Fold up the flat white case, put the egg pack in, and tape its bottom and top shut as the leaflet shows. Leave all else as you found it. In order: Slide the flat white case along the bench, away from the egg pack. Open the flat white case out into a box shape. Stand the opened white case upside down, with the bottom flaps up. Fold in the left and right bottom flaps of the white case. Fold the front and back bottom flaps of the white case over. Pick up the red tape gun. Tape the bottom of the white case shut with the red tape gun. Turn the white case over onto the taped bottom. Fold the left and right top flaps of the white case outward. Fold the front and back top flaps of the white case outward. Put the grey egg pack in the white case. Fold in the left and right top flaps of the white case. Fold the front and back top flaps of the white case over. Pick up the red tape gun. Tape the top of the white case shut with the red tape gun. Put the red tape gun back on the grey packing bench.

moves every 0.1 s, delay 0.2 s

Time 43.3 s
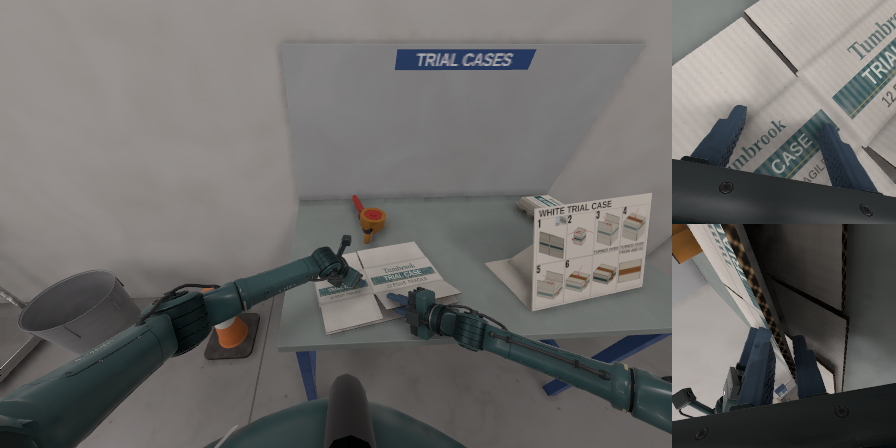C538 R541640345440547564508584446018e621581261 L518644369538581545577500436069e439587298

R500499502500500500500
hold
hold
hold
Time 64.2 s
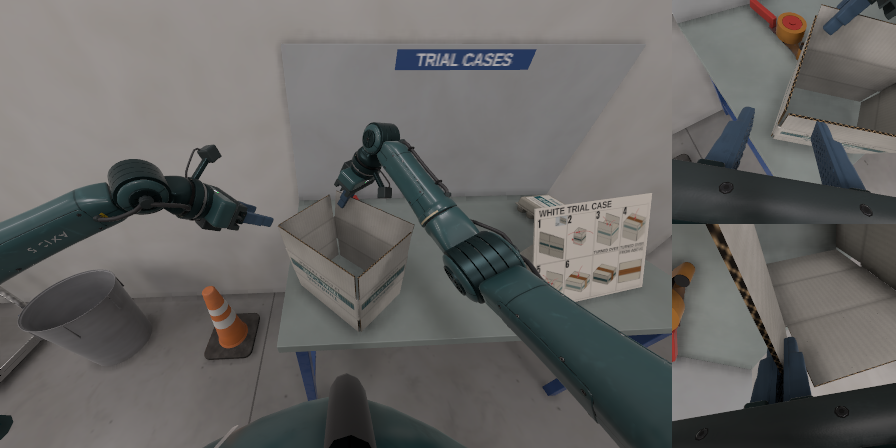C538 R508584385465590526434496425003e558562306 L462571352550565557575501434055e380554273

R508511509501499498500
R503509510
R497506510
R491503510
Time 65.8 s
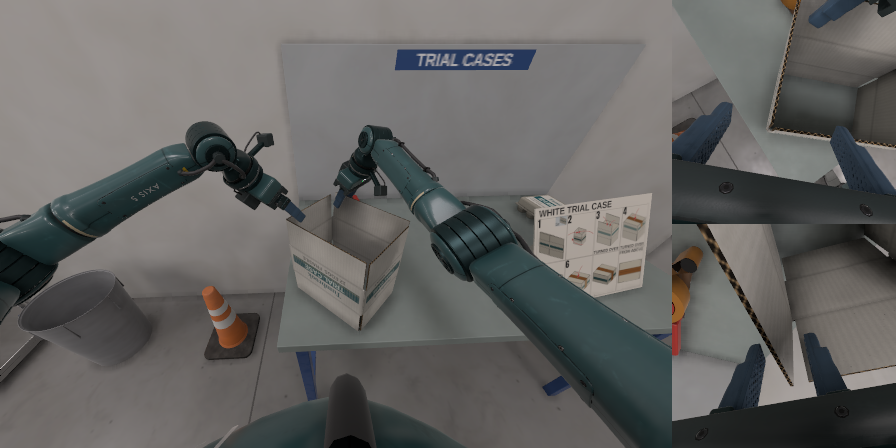C538 R508584392467590529434500425035e552553308 L477574363533586538575500434103e402551299

R518464474502499503500 L523503517489499511500
R519468469503500504500 L523503517488499511500
R520470466503500505500 L523502518488499511500
R522472464504500505500e532517492 L521502516490499510500
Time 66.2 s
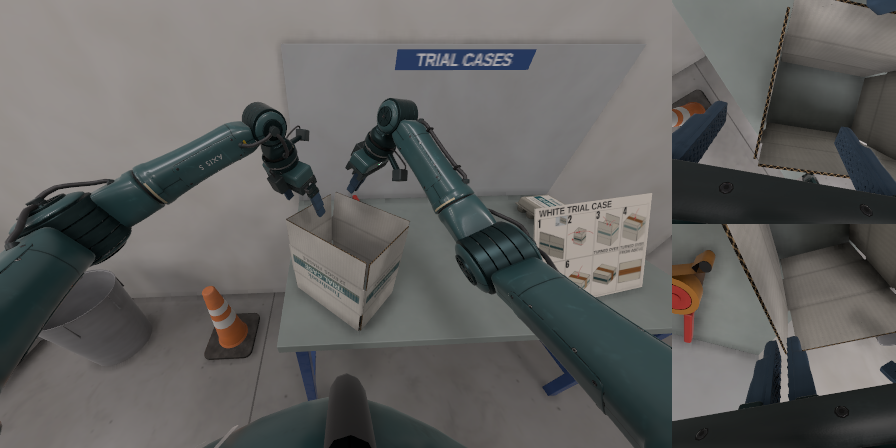C538 R516568381464588532434500425000e565561307 L487575371519596522576500434104e424544311

R523481462504499505500e541516488 L513501509495499506500
R524490458504499506500e551514483
R523497457504499506500e555513477 L499500501500500500500
R523502457504499506500e548517472
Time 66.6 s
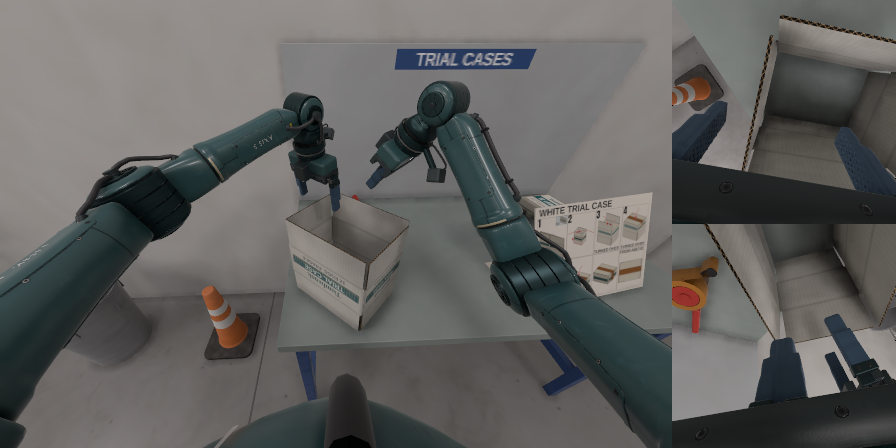C538 R526560365457582538434501425000e582568301 L493575375509599512576501435104e440539314

R522513461503500505500
R519524465503500505500
R517534469503499504500
R517539471503499504500
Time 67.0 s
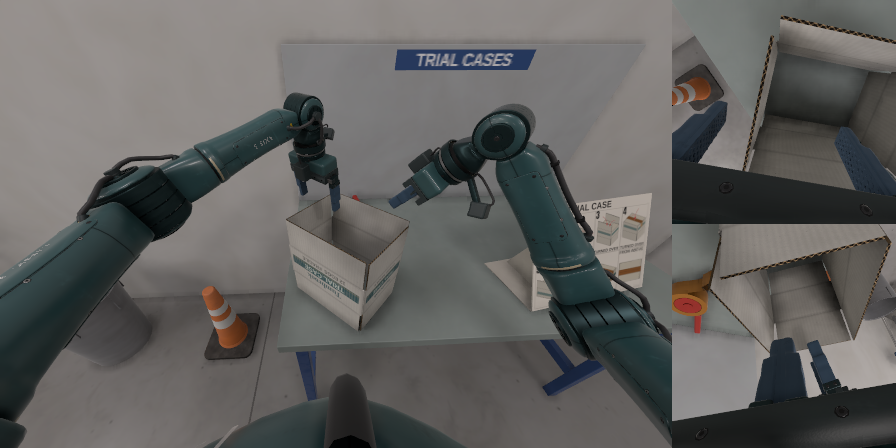C538 R535565348451576543434500425000e599578288 L493576375510599512576500435104e440540314

R516540473503500504500
R514538475502500503500
R508523485
R503508495
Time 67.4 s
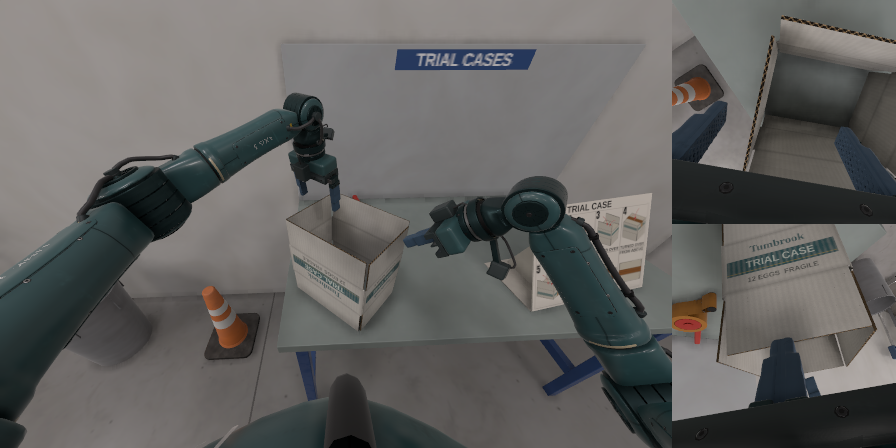C538 R542582336447571546435500424000e610590266 L493576375510599512576500435104e440540314

R500501500500500500500
hold
hold
hold
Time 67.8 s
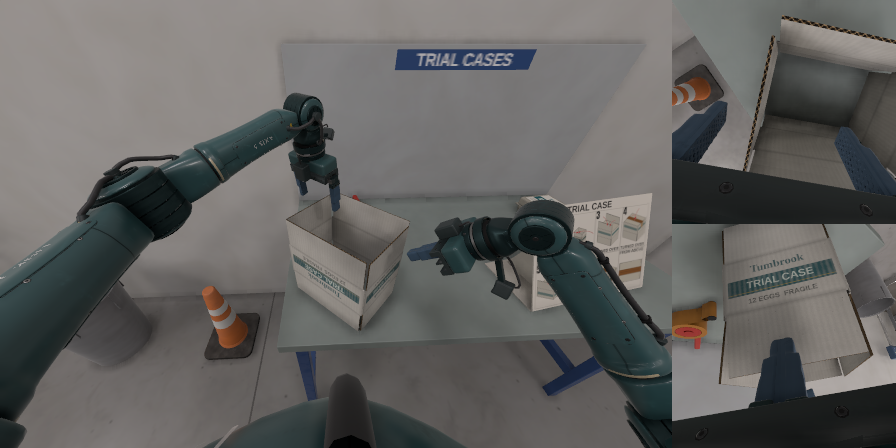C538 R543584334447571546435500424000e611591263 L493576375510599512576500435104e440540314

hold
L500499499
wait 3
R494509506500497501500 L498511499500499500500
R489516511500495501500 L496522497500497500500
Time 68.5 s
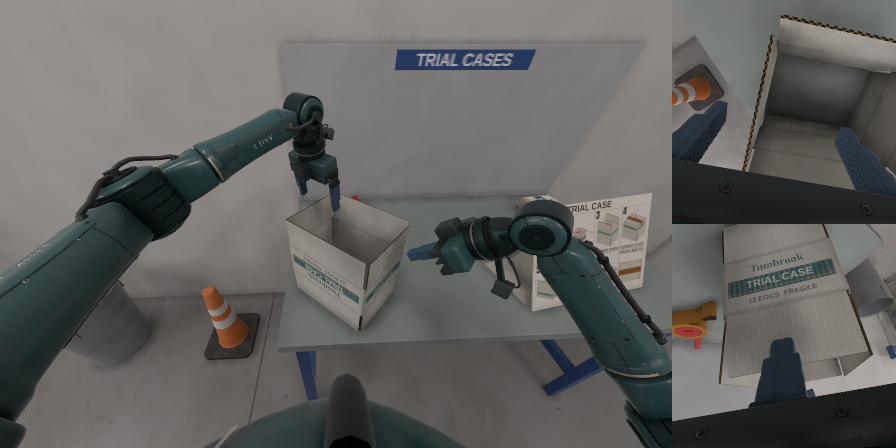C538 R543584335447571546435500424000e611591263 L493576375510599512576500435104e439540314

R491512508500496500500 L495529496500497500500
R495503504 L496526496500497499500
R492499506 L501516494
R485498512 L506505494
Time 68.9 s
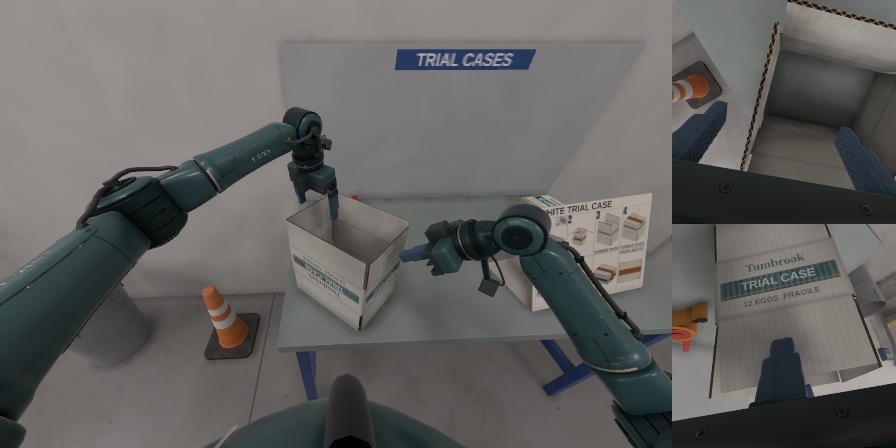C538 R539588338444570543439500421000e608592265 L492585373509599512578500438104e435546313

R480499516 L509500493
R479503517 L510500492
R480509515 L513500488
R482516513 L516501484500500500500
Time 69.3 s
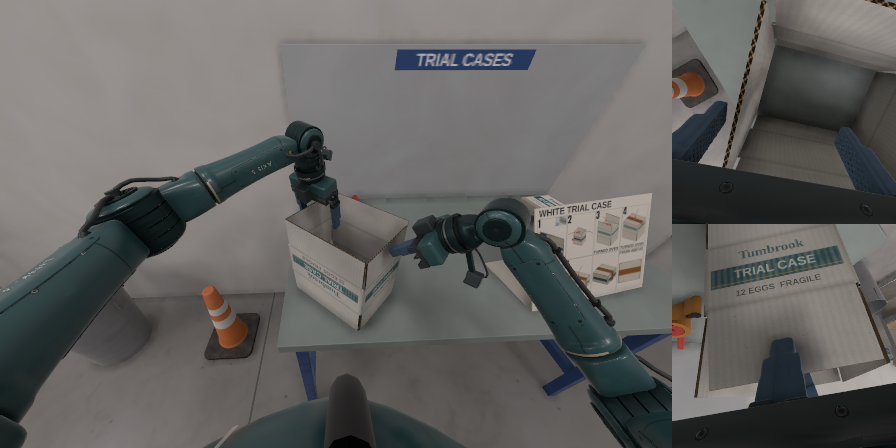C538 R533588343444571543439500421000e602592272 L494587371510599512579500439104e435547313

R487521509 L519505481
R492523506 L519510480
R496520502 L518514482
R500519500 L515518484
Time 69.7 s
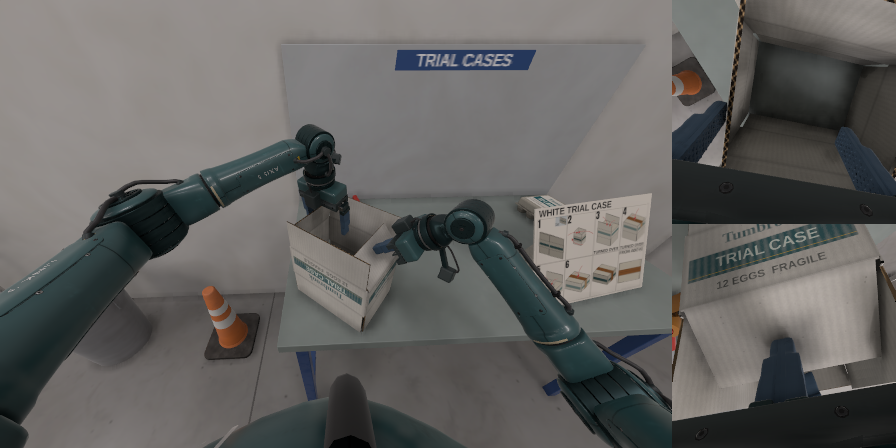C538 R527593348444570544439500421000e598594274 L499588366509599513579501439104e436548313

R502516499 L512522486
R502514498 L508523489
R502511498 L504522493
R502508499 L502520496
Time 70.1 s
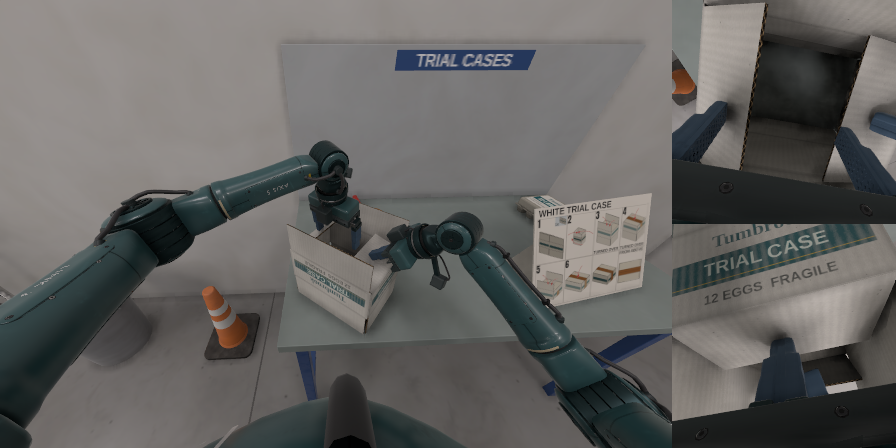C538 R525599349443570544439500421000e597597271 L506595358509599513579501439104e437553313

L501516498
L500512499
hold
hold
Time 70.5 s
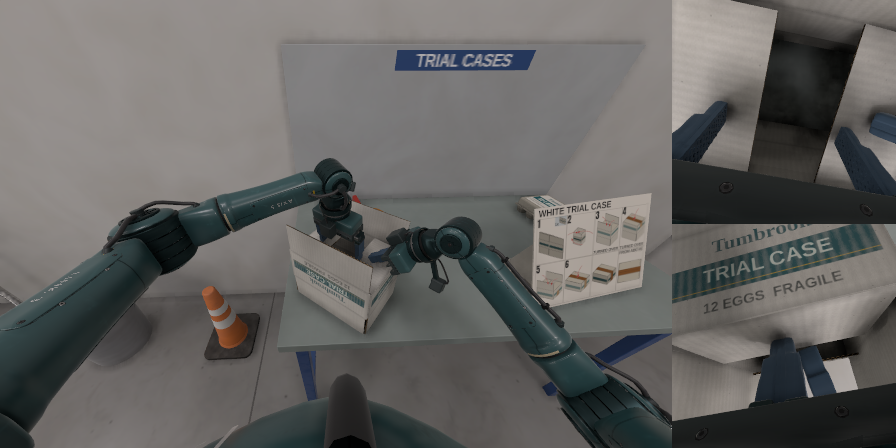C538 R525600349443569544439500421000e597597271 L507602357509599513579501439104e437556312

L499503500
hold
R502500500499499499500
R508484502499496499500
R513466504499494500500e505485516
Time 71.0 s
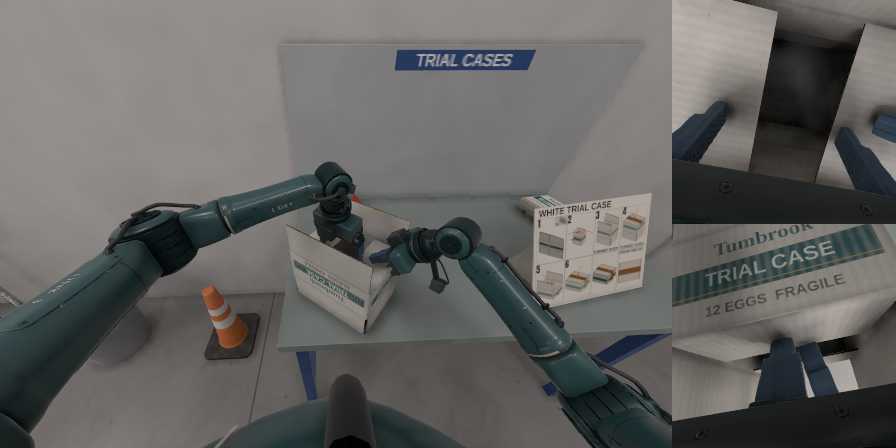C538 R526601348443570544439500421000e597597271 L507602357509599513579501439104e437556312

R513456508
R510457512
R510462518
R513473523
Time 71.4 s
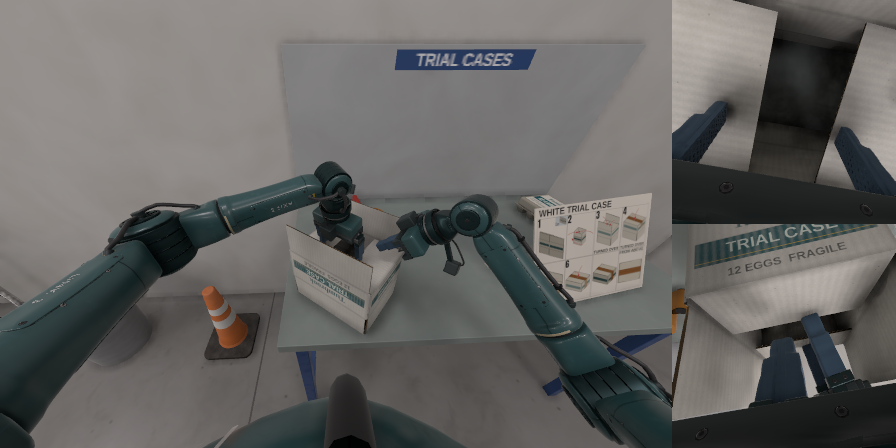C538 R530586351441570540443500418000e599589279 L507602356509599513579501439104e437556312

R519485531
R523496538
R524502540
R522506536
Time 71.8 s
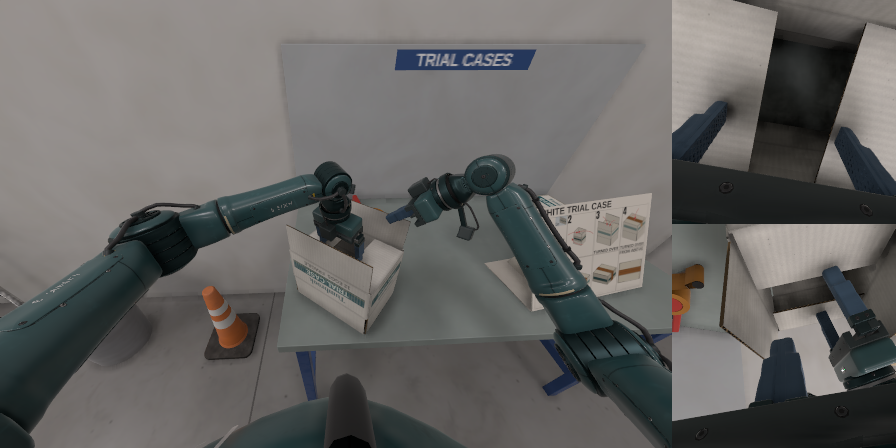C538 R537577362441571540443499418000e598581287 L507602356509599513579500439104e437556312

R514521522
R504533508
R495525493
R489507483
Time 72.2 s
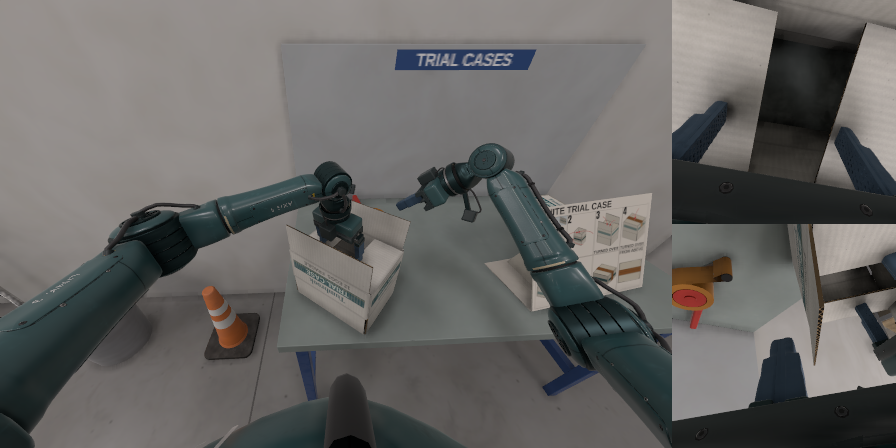C538 R545582375441571540443499418000e596580289 L507602356509599513579500439104e437556312

R486498479
R485498479
R485501479500499500500
R484504477
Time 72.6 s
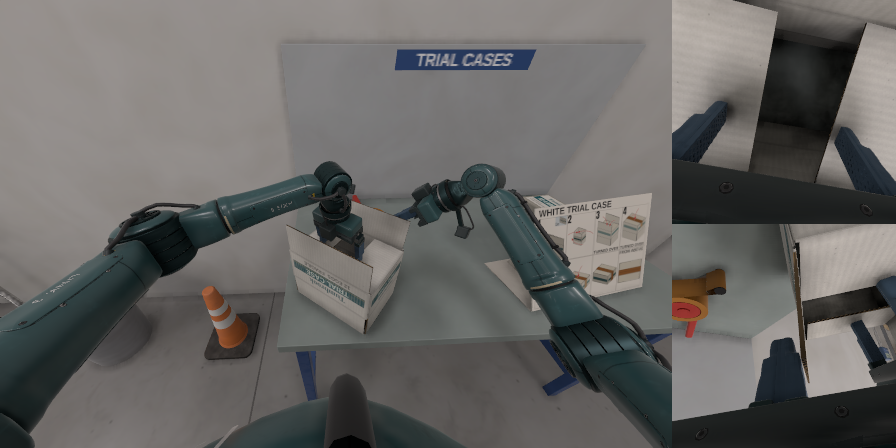C538 R540586368442571540443500418000e597584284 L507602356509599513579500439104e437556312

R484510478
R484516479 L499501501
R488520484 L499491497500498500500
R493522490 L499481492500496500500
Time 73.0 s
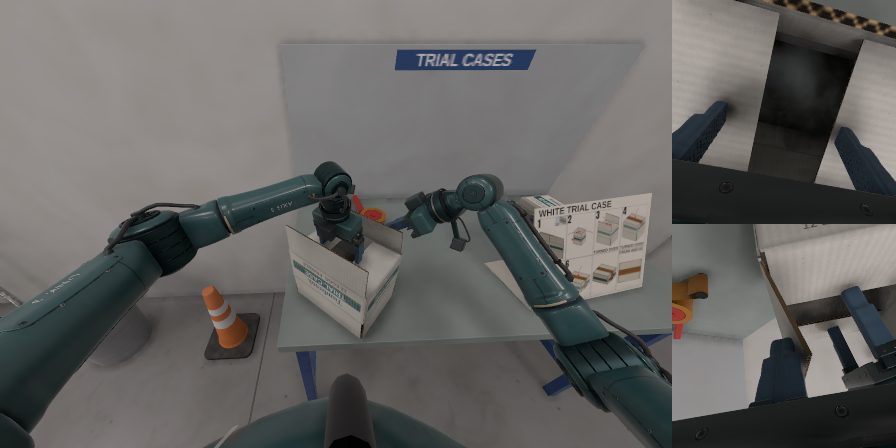C538 R534587359441570541443501418000e598589280 L507602356509599512579500439104e437556312

R496521493 L499475489500496499500
R497522494 L497471489500496500500
R498522496 L495462491
R499522497 L492456490500499500500
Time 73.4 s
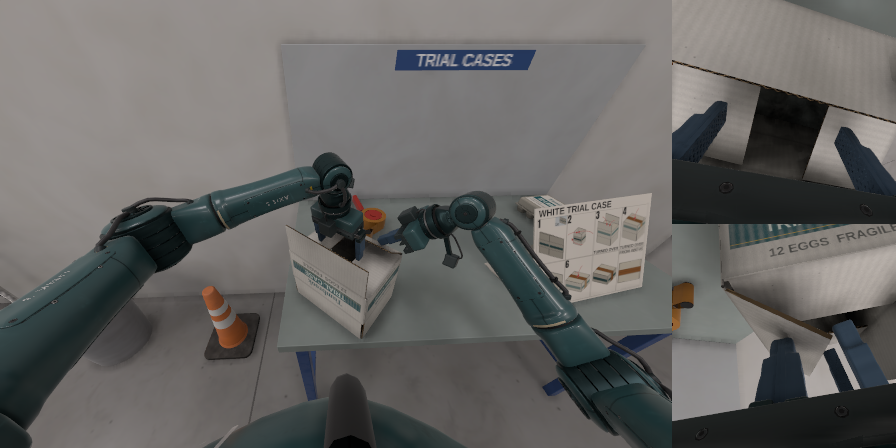C538 R530593354440569540444500417000e598593276 L506594352509599513582500442104e435552313

R500517498 L484464482501500498500
L476478473503500498500
L470492468504500497500
L470503467504500497500
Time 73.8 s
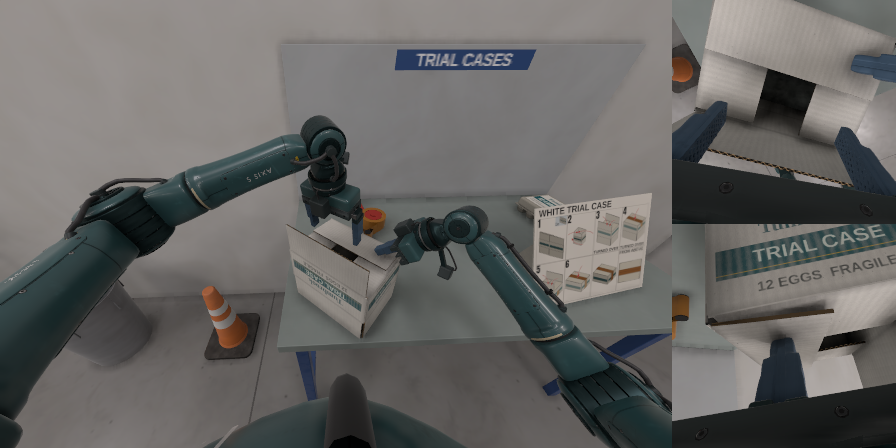C538 R529599353440569540444500417000e598594273 L501578345510598515583500444104e426546311

L480523477502500498500
L492537491
L503527505
L510507515500500500500
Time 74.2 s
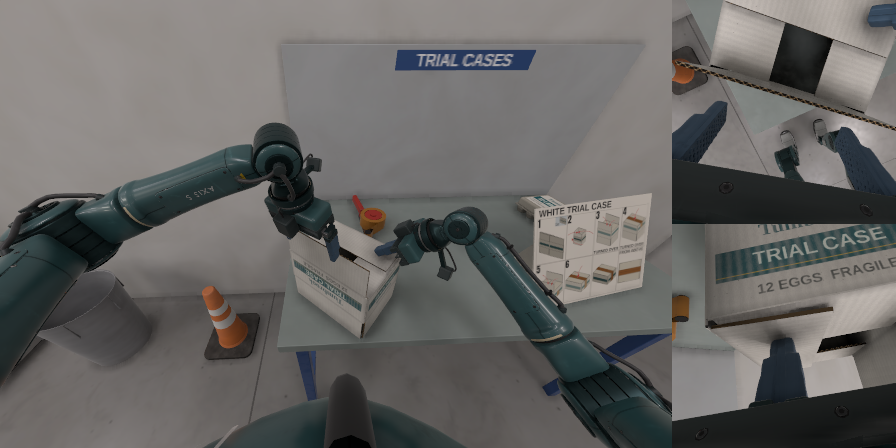C538 R530599353441570540444500417000e598594273 L491582334514597520583500444104e413552306

L514496519502500499500
L515497521503500498500
L516502524505500497500
L517507526507500495500
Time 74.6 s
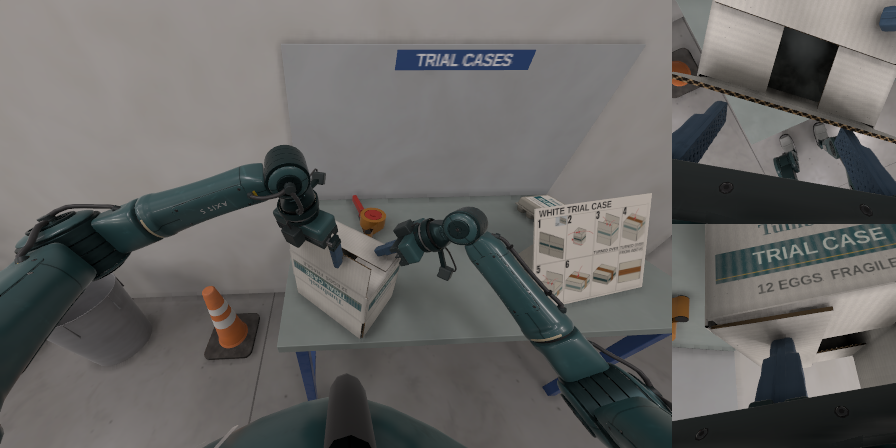C538 R530599353441570540444500417000e598594273 L495586340514597521583500444104e418552308

L518514526508500494500
L517521524509499494500
L513526519509499495500
L508527514508499496500
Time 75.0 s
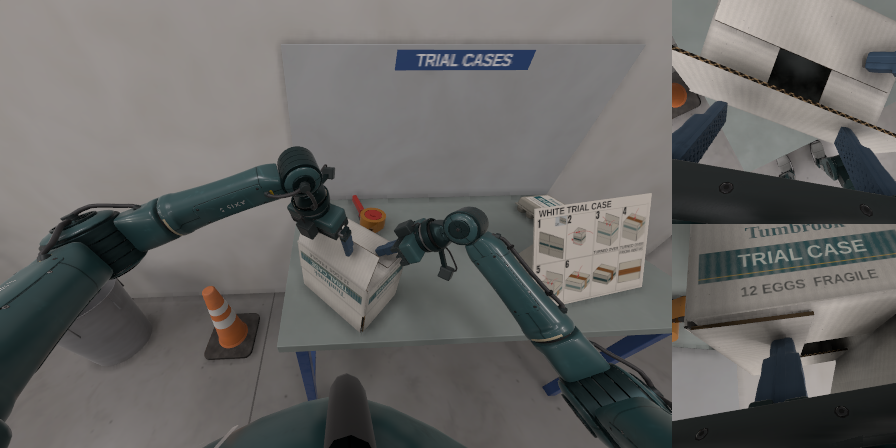C538 R530599353441570541443501417000e598594273 L502589350522593530582499443104e421556308

L503525509506499497500
L500521505505499498500
L499515503
L498508502502500501500
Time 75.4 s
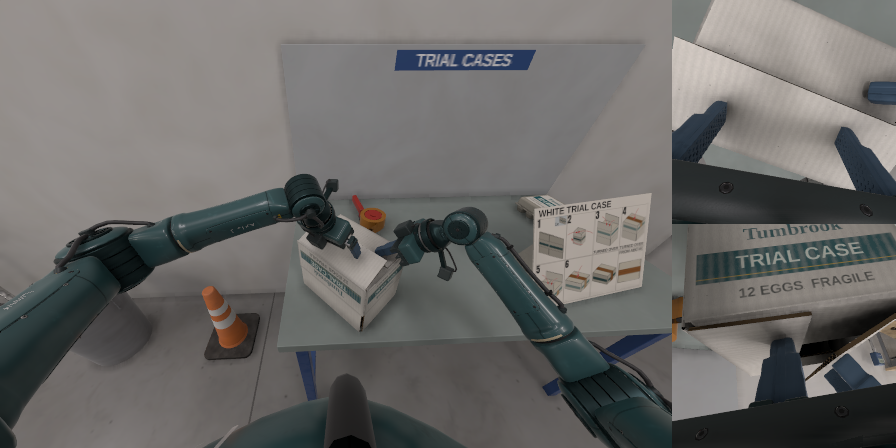C538 R530599353441570540444500417000e598594273 L505598355529587539582499443104e420562306

L498505502
hold
L497505502500499502500
hold
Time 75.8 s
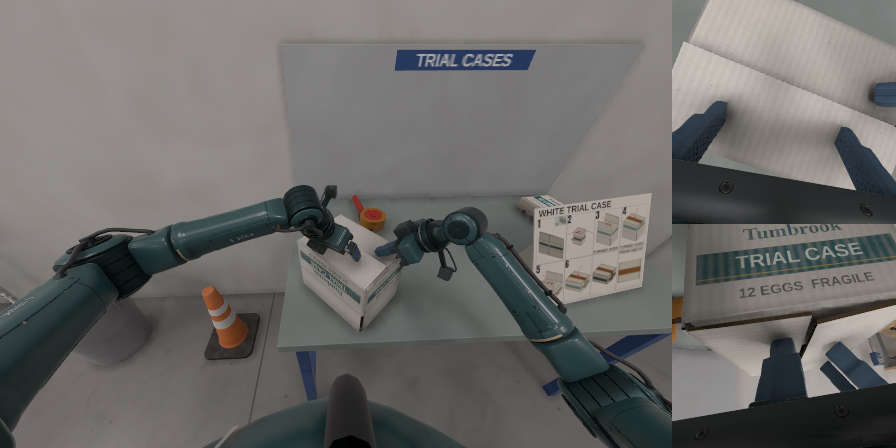C538 R530599353441570540444500417000e598594274 L506599355530586541582499443104e420562306

hold
R501481502 L498482501
R501460502 L498461502
R503450501 L498451501
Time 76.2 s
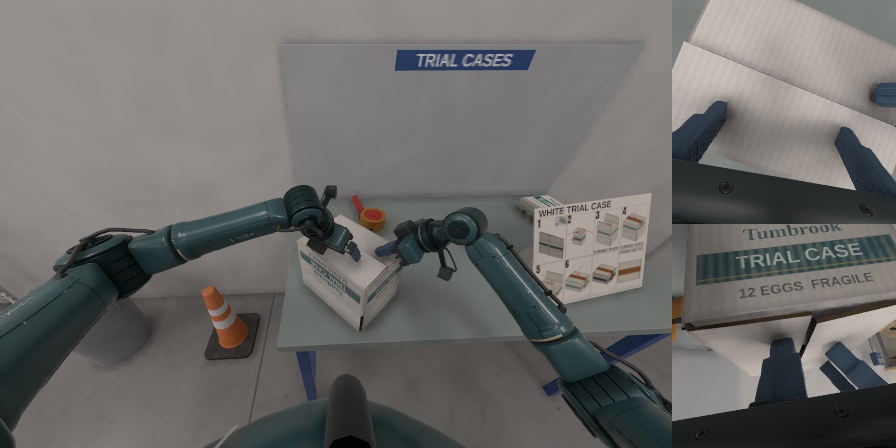C538 R530596353441570540444500417000e598593275 L505597355529587541582499443104e420561306

R507452498500499498540e500480520 L494455499500499500462
R521465493499496495540 L482471495501499500500
R535481488499493493540 L468490492501498500500
R546491485499492491540 L459503489501498500500
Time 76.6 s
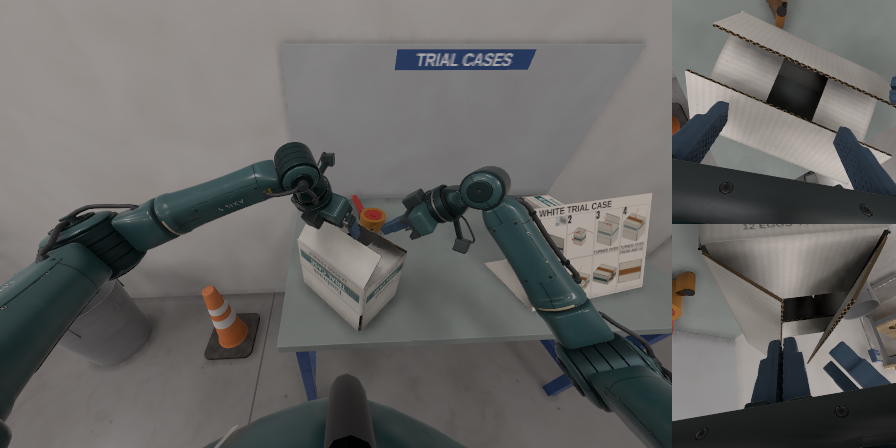C538 R534578351443573538446501416011e600585282 L501579355528586542583500444092e418553307

R550495483500491489540 L456508487501498499500
R551497482500490488500 L454509487501498499500
R551497482499490489500e531480482 L452510487501498499500
R550496483499491489500e531476481 L454510488
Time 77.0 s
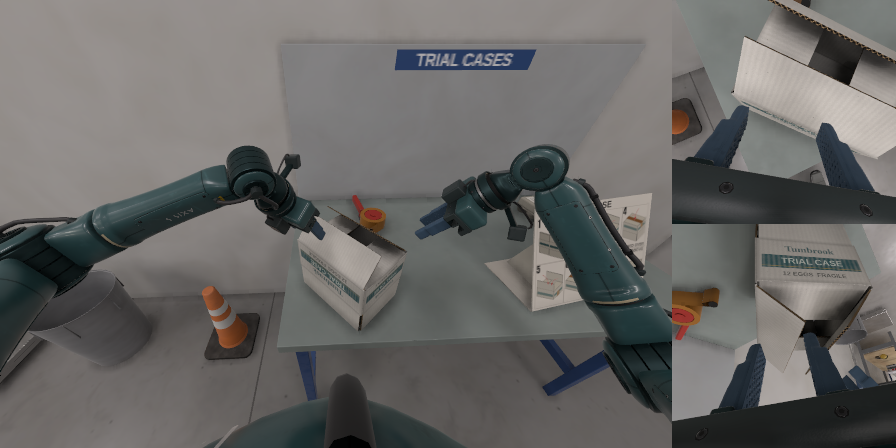C538 R555575344451581531458509410047e612578277 L482582349528585544585500447066e400555297

R552496483499491489500e531471478 L453510488501498500500
R552496483499491489500e529470475 L453510488501498500500
R553496482499491489500e526470474 L453510487501498499500
R553496482499491488500e522472474 L453510487501498499500
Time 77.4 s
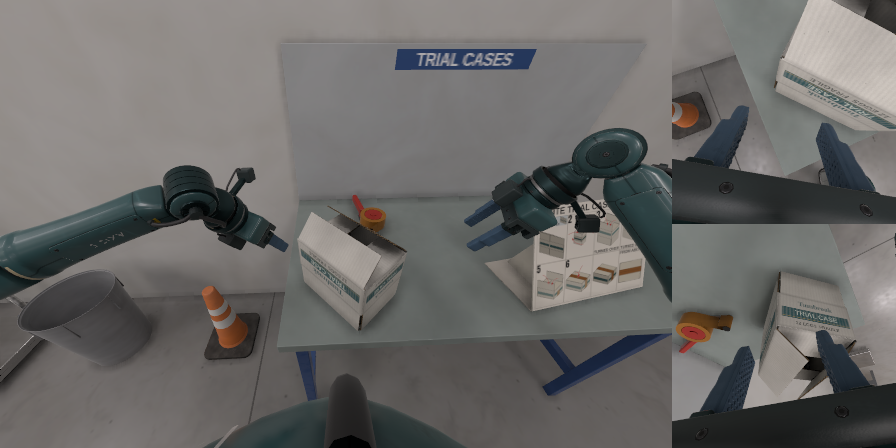C538 R577573337461589524473514405060e625566267 L462585344527584547586501449066e384554280

R551496483499491489500e517477475 L453510487501498499500
R551496483499491489500 L453510488501498500500
R551497483499491489500 L453510488501498500500
R552496483499491488500 L454509487501498499500
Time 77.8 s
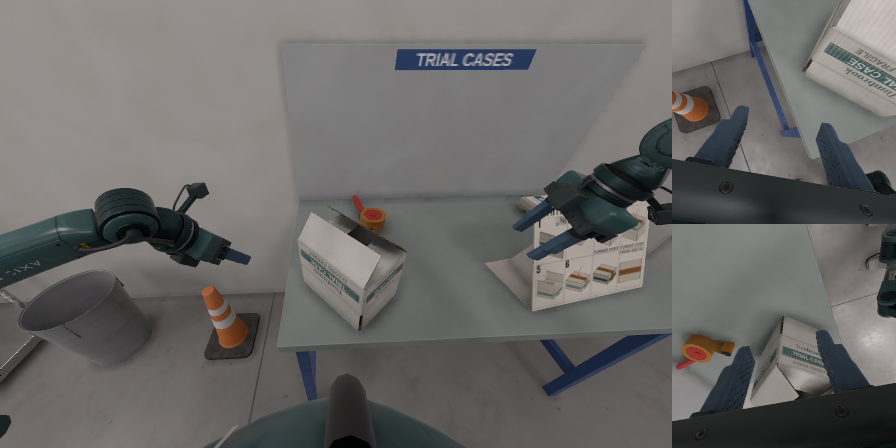C538 R600571329474595519488516402060e633556256 L442590338527583549587500452066e373548259

R553496483499491488500 L456509488501498499500
R552496482499491489500 L472505493
R552496483499491489500 L490502498
R552495484499491488500
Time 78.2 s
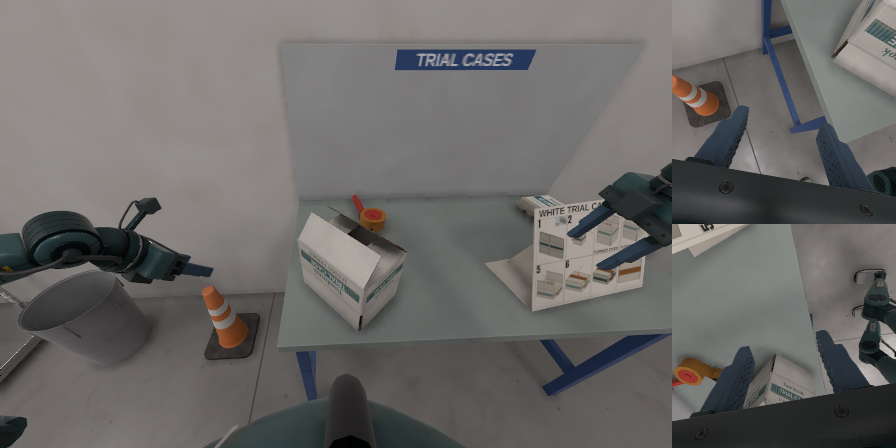C538 R623570322488598515505515401060e637549247 L425593334527581551589500453066e370540244

R552495484499491488500
R552495483499491488500
R552495483500491489500
R552495484500491489500 L500500500
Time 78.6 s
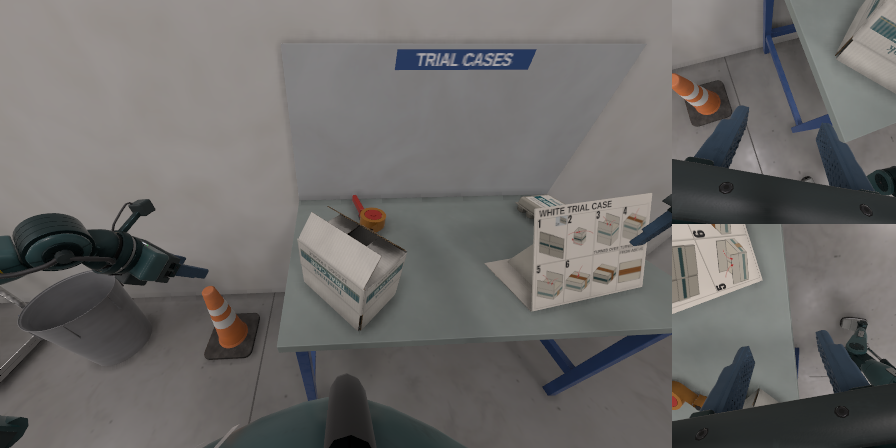C538 R645568315503599513520512403060e639543239 L425593334527582551589500453066e370540243

R552495483499491488500
R552495484499490488500
R553494484499490488500
R552494484500491489500
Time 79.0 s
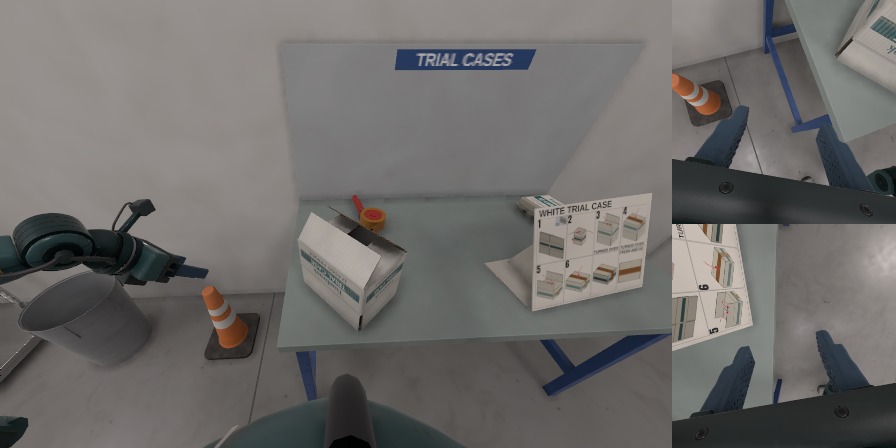C538 R668565308518597514535507407060e639537232 L425593334527582551589500453066e370540243

R547495485500492490500
R530497491500495493500
hold
R500500501
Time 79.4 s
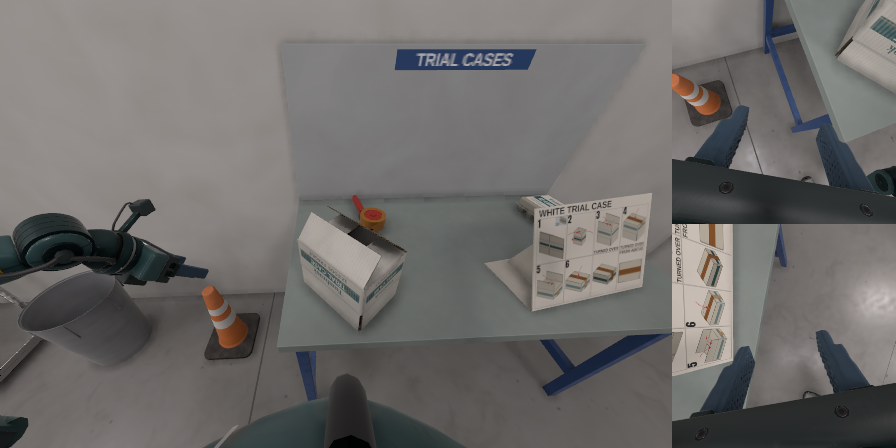C538 R687563302529594516546501411060e639534230 L425593334527582551589500454066e369540244

hold
hold
hold
hold
R500500501
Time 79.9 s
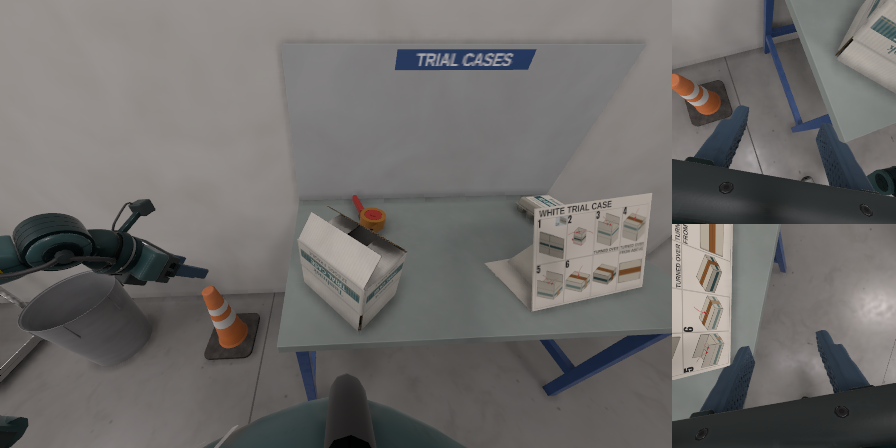C538 R687563302530594516546500411060e639534229 L425593334527582551589500454066e370540243

hold
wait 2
B500499502
B500497507
B500494515
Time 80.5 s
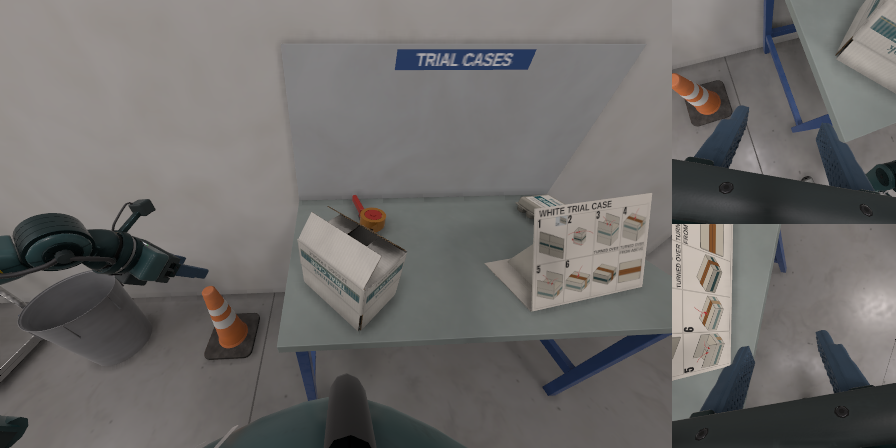C538 R687563302530594516546500411060e639534230 L425593334527582551589500454066e370540243

B499491523
B499488530
B499484538
B499481545
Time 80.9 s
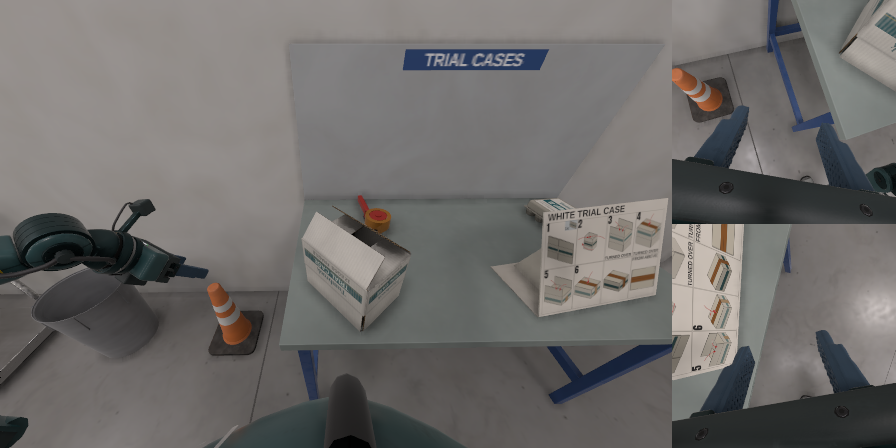C538 R687563302530594516546500411060e639534231 L425593334527582551589500454066e370540242

B499479552
B499477557
B500475563
B500473567
